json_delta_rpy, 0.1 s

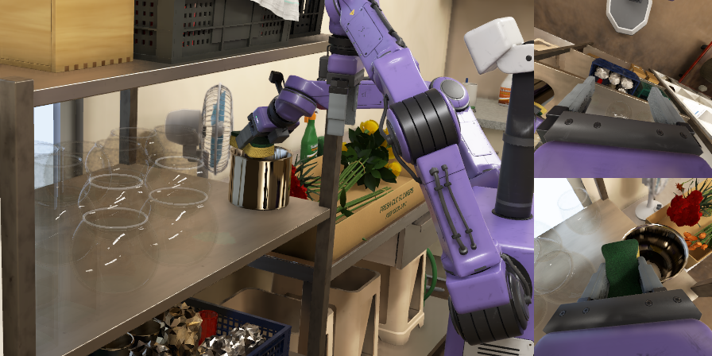R 615 -323 165, 60 -50 -62, -64 -76 -1, 50. L 359 4 294, 0 0 -100, 0 100 0, 94. Camera 81 1527 607, 25 -93 -26, -96 -27 6

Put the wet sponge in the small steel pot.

{"right": {"position": {"x": 1.3, "y": -9.7, "z": 0.6}, "rotation": {"roll": 0.1, "pitch": -0.2, "yaw": -1.9}, "grip": 0.51}}
